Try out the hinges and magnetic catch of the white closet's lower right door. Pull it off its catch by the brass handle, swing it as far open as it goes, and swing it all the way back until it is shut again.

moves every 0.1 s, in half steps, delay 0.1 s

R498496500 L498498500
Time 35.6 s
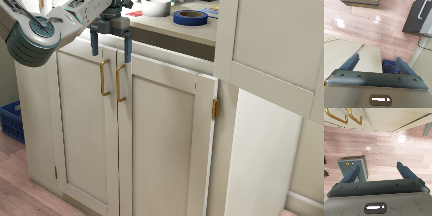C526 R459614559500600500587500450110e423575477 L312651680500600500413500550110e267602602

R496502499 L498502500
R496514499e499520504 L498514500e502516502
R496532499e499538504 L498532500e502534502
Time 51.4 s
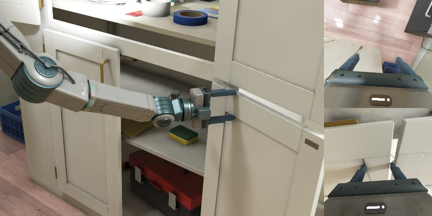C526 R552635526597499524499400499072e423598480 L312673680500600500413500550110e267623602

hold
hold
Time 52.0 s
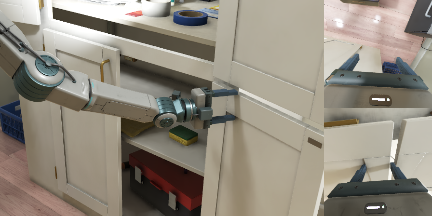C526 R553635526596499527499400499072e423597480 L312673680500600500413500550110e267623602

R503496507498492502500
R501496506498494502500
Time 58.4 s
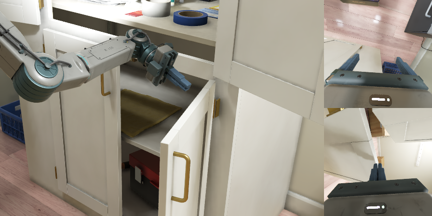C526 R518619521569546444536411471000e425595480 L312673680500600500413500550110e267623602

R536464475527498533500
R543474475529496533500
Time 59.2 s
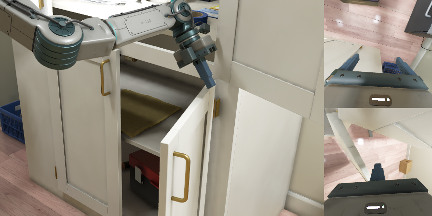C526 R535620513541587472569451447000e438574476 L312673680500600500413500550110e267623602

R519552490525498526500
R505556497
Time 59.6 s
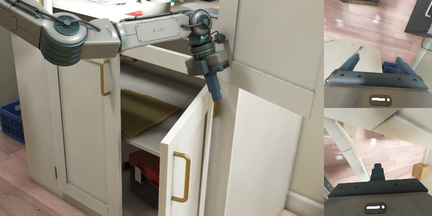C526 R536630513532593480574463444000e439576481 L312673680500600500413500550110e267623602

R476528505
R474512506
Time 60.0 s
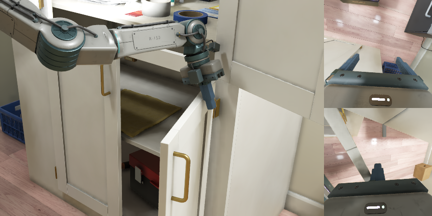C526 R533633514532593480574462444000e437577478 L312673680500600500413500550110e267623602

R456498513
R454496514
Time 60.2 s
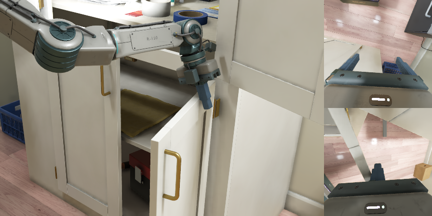C526 R528633515532593480574462444000e436577475 L312673680500600500413500550110e267623602

R453494518
R452496522502498498500
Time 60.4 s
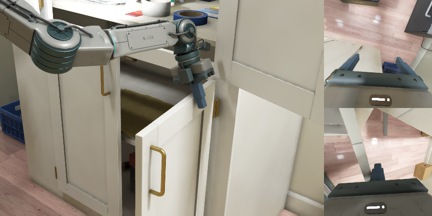C526 R525633517532593480574462444000e435577473 L312673680500600500413500550110e267623602

R453496524505496497500
R455496525505492495500
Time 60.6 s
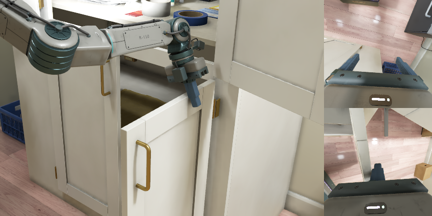C526 R521633519533593481574462445000e435576469 L312673680500600500413500550110e267623602

R457496525507490495500
R459496528510486494500
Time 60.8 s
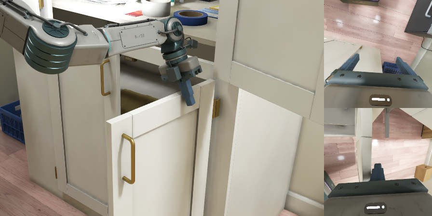C526 R518633521535592484575462446000e434574466 L312673680500600500413500550110e267623602

R458496529510484494500
R456496533510482492500
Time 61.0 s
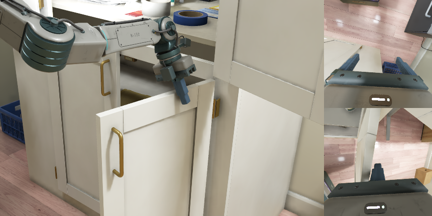C526 R513633524538592489577462449000e434571462 L312673680500600500413500550110e267623602

R455496537512480491500
R452496540514478491500
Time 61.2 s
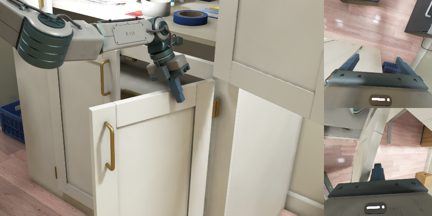C526 R510633528541591495579461453000e434567459 L312673680500600500413500550110e267623602

R453496545515478489500
R452496547515476489500
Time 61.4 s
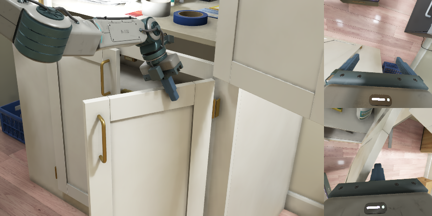C526 R507633530544590500581461456000e434563456 L312673680500600500413500550110e267623602

R453496551515476489500
R455496553515476489500
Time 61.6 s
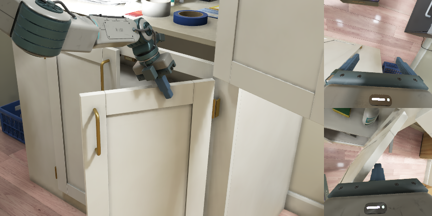C526 R502633535547588508582460460000e434560454 L312673680500600500413500550110e267623602

R458496556515476489500
R462496557515476489500
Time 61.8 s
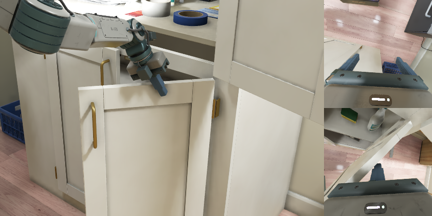C526 R498633541549585517584459465000e434560453 L312673680500600500413500550110e267623602

R464496557515476489500
R470496559515478489500
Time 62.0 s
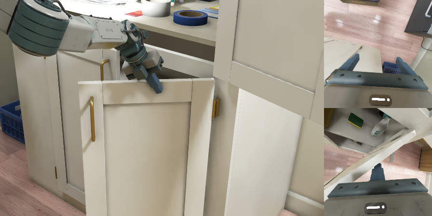C526 R495633546550583524585457469000e433562453 L312673680500600500413500550110e267623602

R474496560513480489500
R480496559512482491500
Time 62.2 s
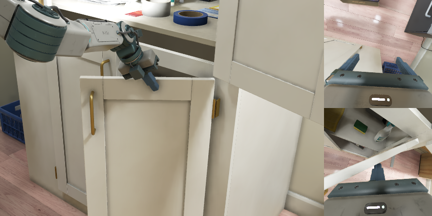C526 R493633552551580531585456473000e431566453 L312673680500600500413500550110e267623602

R483496558510482490500
R487496557510484492500
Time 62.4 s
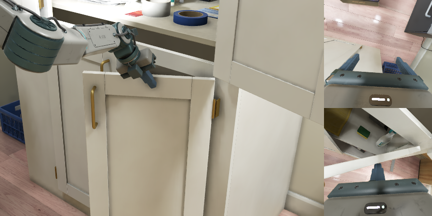C526 R492633557552578536586454476000e429572455 L312673680500600500413500550110e267623602

R491496555508486494500
R496496552507490495500
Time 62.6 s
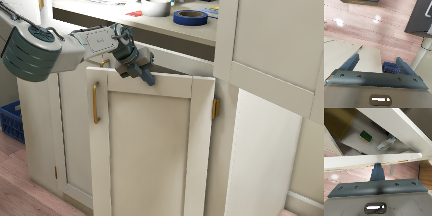C526 R491633561551576539586454478000e427578457 L312673680500600500413500550110e267623602

R499498549505492495500
R500496543505494495500
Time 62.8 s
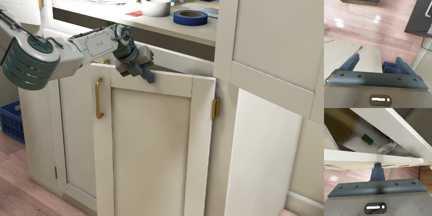C526 R491633566551575542586453480000e425583460 L312673680500600500413500550110e267623602

R503496542505494497500
R506496536
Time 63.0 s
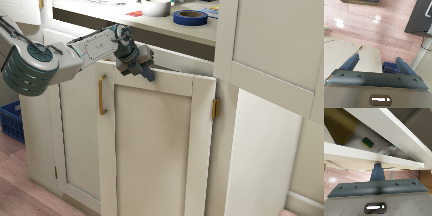C526 R492633570551574544586452481000e424587463 L312673680500600500413500550110e267623602

R507496534502498498500
R509496533
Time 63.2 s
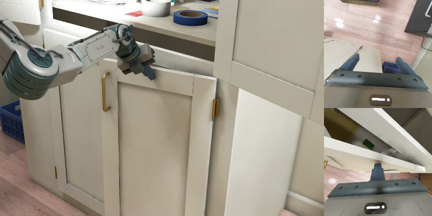C526 R493633573551573545586452481000e423591467 L312673680500600500413500550110e267623602

R509498531
R510496527
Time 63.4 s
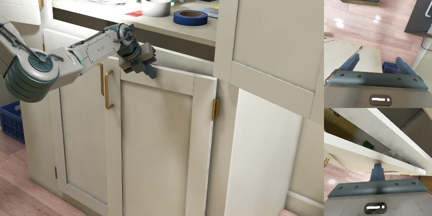C526 R494633575551573545586452481000e422594471 L312673680500600500413500550110e267623602

R509496523
R508496520
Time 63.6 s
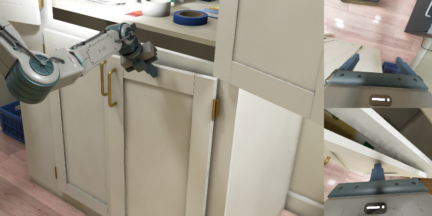C526 R495633577551573545586452481000e422596474 L312673680500600500413500550110e267623602

R508496518
R509496516
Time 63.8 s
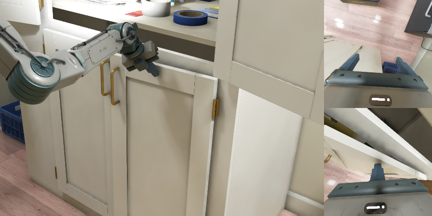C526 R496633580551573545586452481000e421598476 L312673680500600500413500550110e267623602

R507496514
R506496512
